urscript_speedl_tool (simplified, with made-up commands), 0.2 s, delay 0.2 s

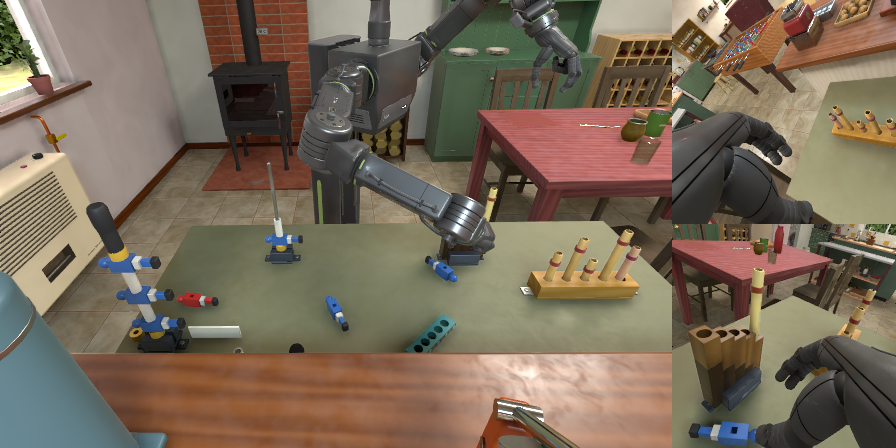R 274 496 623, -12 88 47, 97 0 26, 43, tips 12 11 105, 20 67 105, 6 67 105, -8 34 55, -18 33 50. L 480 214 834, 0 100 0, -81 0 58, 45, tips 13 -11 104, 20 -68 105, 5 -68 105, -8 -34 56, -18 -33 50. Base. Camera 643, -1 58 82, 100 3 0

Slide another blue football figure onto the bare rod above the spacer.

right: speedl(in_tool([-0.041, 0.016, 0.111, 0.26, -0.05, -0.46]), a=5)
right: rq_move(118)
right: set_thumb([0.000, 0.000, 0.000])
right: set_index([0.000, 0.000, 0.000])
right: set_middle([0.000, 0.000, 0.000])
right: set_ring([0.000, 0.000, 0.000])
right: set_little([0.000, 0.000, 0.000])
left: speedl(in_tool([0.000, 0.000, 0.000, 0.00, 0.00, 0.00]), a=5)
left: rq_move(113)
left: set_thumb([0.000, 0.000, 0.000])
left: set_index([0.000, 0.000, 0.000])
left: set_middle([0.000, 0.000, 0.000])
left: set_ring([0.000, 0.000, 0.000])
left: set_little([0.000, 0.000, 0.000])
set_base([0.000, 0.000, 0.00])
